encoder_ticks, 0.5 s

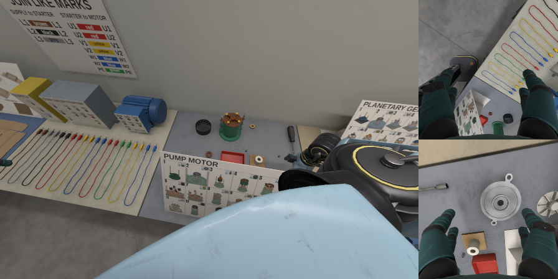R joints 75 126 -124 133 -119 52 58, 155 -440 87, -1 -1 -100, -73 69 0, 112, tips 18 -64 131, 19 64 131, -19 64 131, -19 -64 131. L joints 136 82 -123 112 -80 100 29, 398 383 354, 0 0 -100, 100 0 0, 112, tips 19 66 131, 19 -66 131, -19 -66 131, -19 66 131. Torso joints 848. Base. Head -26 57. Camera 114 -30 685, 49 -23 -84, -43 -90 0
2900,3484,637,3562,692,2635,2709,112,18,-64,131,19,64,131,-19,64,131,-19,-64,131,3596,2983,647,3326,1140,3181,2381,112,19,66,131,19,-66,131,-19,-66,131,-19,66,131,848,0,0,2048,1755,2700

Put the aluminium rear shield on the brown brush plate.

2873,3514,571,3563,629,2563,2709,111,18,-63,131,19,64,131,-19,64,132,-19,-64,131,3596,2983,647,3326,1139,3181,2381,112,19,66,131,19,-66,131,-19,-66,131,-19,66,131,848,0,0,2048,1756,2700
